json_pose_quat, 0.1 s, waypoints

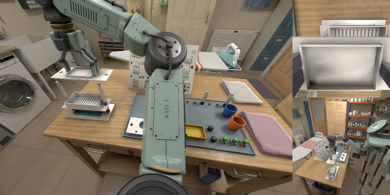R 617 332 254, 0 0 -100, -3 100 0, 107. Base. Head 8 42. Camera 239 12 493, 73 10 -68, 14 -99 0
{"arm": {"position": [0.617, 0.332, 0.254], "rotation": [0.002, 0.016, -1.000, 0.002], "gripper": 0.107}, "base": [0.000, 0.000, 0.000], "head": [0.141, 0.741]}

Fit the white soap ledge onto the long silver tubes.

{"arm": {"position": [0.613, 0.374, 0.237], "rotation": [0.002, 0.020, -1.000, 0.002], "gripper": 0.098}, "head": [0.155, 0.734]}
